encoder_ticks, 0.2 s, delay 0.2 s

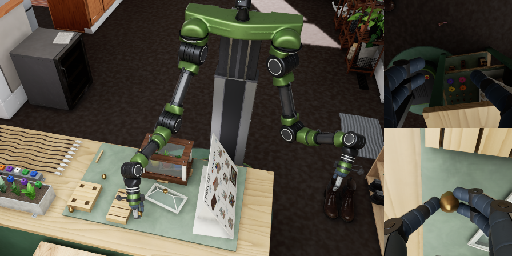R joints 14 38 57 24 -60 151, 745 -333 899, 2 10 -100, -98 -20 -4, 17, tips 0 -18 145, 12 15 146, -12 17 146. L joints 51 18 108 37 -103 131, 435 559 994, 0 0 -100, 97 -24 0, 59, tips 0 39 145, 12 -38 147, -12 -38 147. Torso joints 645. Base. Camera 1560 82 2301, -71 -15 -69, -21 98 1
2209,2486,2700,2325,1363,3761,17,0,-18,145,12,15,146,-12,17,146,2633,2256,3271,2469,875,3535,59,0,39,145,12,-38,147,-12,-38,147,645,0,0,2048

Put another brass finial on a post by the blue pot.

2378,2422,2851,2545,1169,3644,2,0,-6,141,12,5,143,-12,9,143,2633,2256,3270,2468,875,3534,60,0,38,145,12,-37,147,-12,-38,147,646,0,0,2048
